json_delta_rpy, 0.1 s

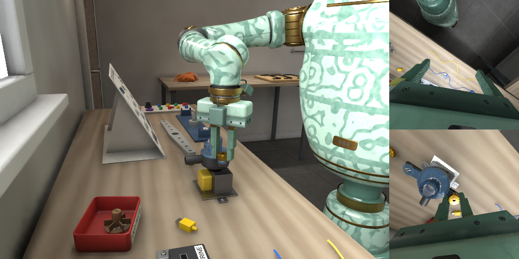R 431 -129 118, 0 0 -100, -43 90 1, 24. L 319 249 286, -1 0 -100, -1 100 0, 110. Base. Camera 847 328 366, -57 -77 -30, -81 59 0

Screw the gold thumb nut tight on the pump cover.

{"right": {"position": {"x": -0.6, "y": 0.2, "z": 0.0}, "rotation": {"roll": 0.0, "pitch": 0.1, "yaw": -5.7}, "grip": 0.00}}
